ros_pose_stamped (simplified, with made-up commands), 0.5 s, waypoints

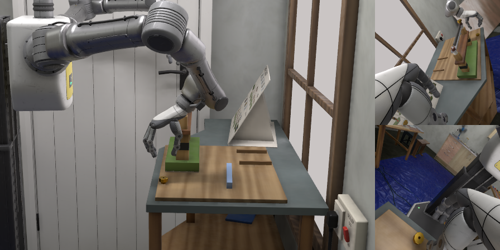R 414 -233 113, 0 1 -100, -100 9 0, 43, tips 14 21 134, 25 80 135, 7 80 135, -11 81 131. L 526 401 305, 0 0 -100, -50 87 0, 20, tips 14 -26 134, 16 -76 135, 7 -47 80, -11 -43 71. Camera 232 -1849 609, 15 96 -25, 99 -15 1
right_pose: {position: {x: 0.4141, y: -0.2333, z: 0.1134}, orientation: {x: -0.675, y: 0.738, z: 0.003, w: 0.003}}
right_gripper: {position: 0.0427}
right_thumb: {thumb_x: 0.0137, thumb_y: 0.0211, thumb_z: 0.1339}
right_index: {index_x: 0.0254, index_y: 0.0796, index_z: 0.1355}
right_middle: {middle_x: 0.0067, middle_y: 0.0803, middle_z: 0.1349}
right_ring: {ring_x: -0.0110, ring_y: 0.0809, ring_z: 0.1313}
left_pose: {position: {x: 0.5255, y: 0.4007, z: 0.3052}, orientation: {x: -0.259, y: 0.966, z: -0.001, w: 0.000}}
left_gripper: {position: 0.0200}
left_thumb: {thumb_x: 0.0145, thumb_y: -0.0256, thumb_z: 0.1337}
left_index: {index_x: 0.0164, index_y: -0.0764, index_z: 0.1351}
left_middle: {middle_x: 0.0070, middle_y: -0.0473, middle_z: 0.0798}
left_ring: {ring_x: -0.0106, ring_y: -0.0433, ring_z: 0.0713}

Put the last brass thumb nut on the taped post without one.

right_pose: {position: {x: 0.4116, y: -0.2355, z: 0.0306}, orientation: {x: -0.689, y: 0.724, z: -0.002, w: -0.001}}
right_gripper: {position: 0.0428}
right_thumb: {thumb_x: 0.0140, thumb_y: 0.0213, thumb_z: 0.1339}
right_index: {index_x: 0.0253, index_y: 0.0789, index_z: 0.1354}
right_middle: {middle_x: 0.0066, middle_y: 0.0799, middle_z: 0.1349}
right_ring: {ring_x: -0.0110, ring_y: 0.0804, ring_z: 0.1312}
left_pose: {position: {x: 0.5250, y: 0.4007, z: 0.3054}, orientation: {x: -0.258, y: 0.966, z: -0.001, w: 0.000}}
left_gripper: {position: 0.0211}
left_thumb: {thumb_x: 0.0147, thumb_y: -0.0262, thumb_z: 0.1338}
left_index: {index_x: 0.0162, index_y: -0.0760, index_z: 0.1350}
left_middle: {middle_x: 0.0069, middle_y: -0.0474, middle_z: 0.0800}
left_ring: {ring_x: -0.0107, ring_y: -0.0433, ring_z: 0.0714}
